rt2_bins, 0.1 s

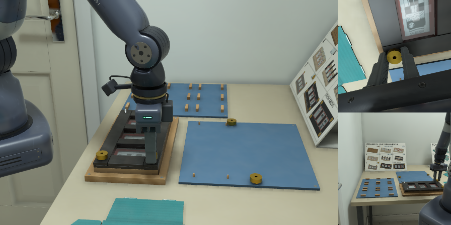R 318 -265 49, 0 0 -100, 53 85 0, 24. Base. Camera -37 -962 480, 46 80 -40, 86 -50 -2

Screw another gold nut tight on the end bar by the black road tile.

0 128 128 128 128 128 138 204 128 128 128
